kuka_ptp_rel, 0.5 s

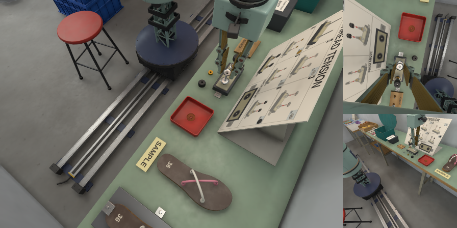R joints 39 49 97 0 34 -129, 670 -515 865, 0 0 -100, -100 0 0, 29. Torso joints 146. Camera 792 -947 1381, -31 34 -89, 82 56 -7

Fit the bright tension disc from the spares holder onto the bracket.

PTP_REL {A1 0.00, A2 2.07, A3 0.03, A4 0.00, A5 -2.08, A6 0.01}
GRIP(23.0)
